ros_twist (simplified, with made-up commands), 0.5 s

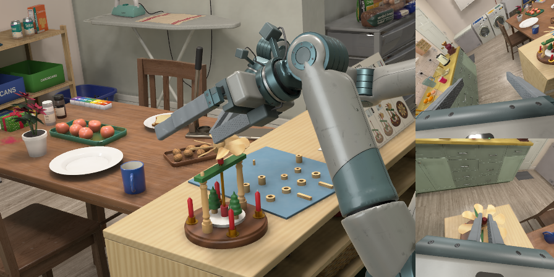R 712 18 274, 38 60 -70, 84 -54 0, 16. L 459 554 491, 86 1 -52, -21 -91 -36, 128. Base. Camera -105 1473 876, 47 -81 -35, -88 -47 -9

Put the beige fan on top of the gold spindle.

right_twist: {linear: {x: 0.001, y: 0.001, z: -0.028}, angular: {x: 0.00, y: 0.00, z: 0.00}}
right_gripper: {position: 0.001}
left_twist: {linear: {x: 0.000, y: 0.000, z: 0.000}, angular: {x: 0.00, y: 0.00, z: 0.00}}
left_gripper: {position: 0.128}
cmd_vel: {linear: {x: 0.000, y: 0.000}, angular: {z: 0.000}}
